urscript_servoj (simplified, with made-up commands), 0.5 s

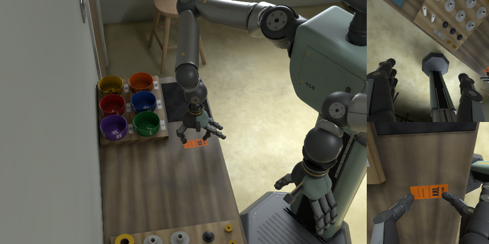R joints 50 78 -76 129 -75 -22 -13, 320 -350 849, 0 1 -100, -87 49 0, 58, tips 0 -38 145, 23 103 129, 0 37 147, -23 103 129. L joints 144 35 -122 118 -72 38 -104, 448 185 1183, 0 0 -100, 0 -100 0, 126, tips 0 76 145, 23 -74 147, 0 -74 147, -23 -74 147. Torso joints 778. Base. Camera 1073 473 2172, -43 -51 -74, -76 65 0
right: servoj([0.8730, 1.3594, -1.3193, 2.2574, -1.3072, -0.3755, -0.2338])
right: rq_move(138)
right: set_thumb([0.000, -0.038, 0.145])
right: set_index([0.023, 0.103, 0.129])
right: set_middle([0.000, 0.037, 0.147])
right: set_ring([-0.023, 0.103, 0.129])
left: servoj([2.5151, 0.6190, -2.1369, 2.0605, -1.2615, 0.6707, -1.8115])
left: rq_move(0)
left: set_thumb([0.000, 0.076, 0.145])
left: set_index([0.023, -0.074, 0.147])
left: set_middle([0.000, -0.074, 0.147])
left: set_ring([-0.023, -0.074, 0.147])
set_torso([0.778])
set_base([0.000, 0.000, 0.0000])

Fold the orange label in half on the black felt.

right: servoj([0.8452, 1.3606, -1.3332, 2.2524, -1.2636, -0.3990, -0.2628])
right: rq_move(136)
right: set_thumb([0.000, -0.039, 0.145])
right: set_index([0.023, 0.102, 0.129])
right: set_middle([0.000, 0.038, 0.147])
set_base([0.000, 0.000, 0.0003])
